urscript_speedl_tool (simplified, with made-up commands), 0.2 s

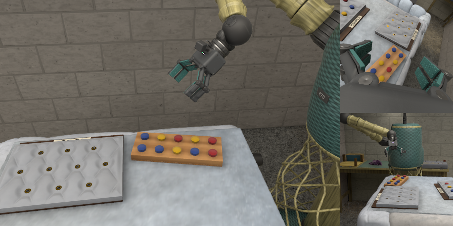R 33 439 723, -69 67 -27, -36 0 93, 112. Camera 681, 0 60 80, 100 0 0

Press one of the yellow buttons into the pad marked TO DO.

speedl(in_tool([-0.014, 0.011, 0.045, 0.00, 0.00, 0.00]), a=5)
rq_move(91)
